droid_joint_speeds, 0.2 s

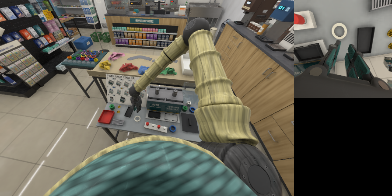R joints 110 25 35 115 -90 -41 -41, 614 -118 98, -1 0 -100, 85 53 -1, 24. Torso joints 727. Base. Head -21 50. Camera 122 -28 851, 60 -23 -77, -35 -94 0

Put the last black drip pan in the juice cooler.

[-0.17, -0.18, 0.11, -0.26, 0.11, 0.01, -0.75, 0.79, 0.009, 0.000, 0.000, 0.00, 0.00, 0.00]
